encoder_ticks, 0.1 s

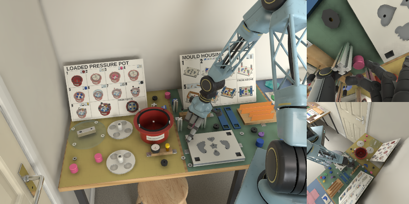R joints 66 47 25 121 -29 9 -111, 511 -365 32, 25 6 -97, -1 100 6, 30, tips 0 -25 176, 30 127 155, 0 28 179, -30 -20 143. Torso joints 560. Camera 137 536 974, 43 -64 -64, -85 -53 -4
2799,2581,2331,3424,1712,2153,785,30,0,-25,176,30,127,155,0,28,179,-30,-20,143,560

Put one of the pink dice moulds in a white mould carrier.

2800,2582,2331,3424,1712,2153,785,15,0,-19,175,30,127,155,0,24,177,-30,-20,142,560
